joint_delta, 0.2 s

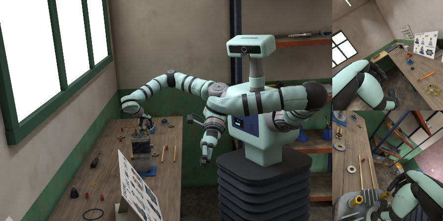R joints 78 91 -86 94 -132 145 -52, 338 -487 223, -1 0 -100, -98 -21 1, 12, tips 14 22 91, 14 57 92, 5 36 63. L joints 123 82 -112 105 -150 95 -95, 550 404 413, 41 11 -91, -44 -85 -30, 13, tips 14 -21 91, 14 -57 91, 6 -36 62. Torso joints 331. Base. Camera 1076 1280 886, -42 -86 -28, -89 45 -7

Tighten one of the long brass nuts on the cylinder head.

R499502502501502498502496t501504500i501496500m500500500 L500501500500500500500501t500500500i500500500m500500500 B500500500
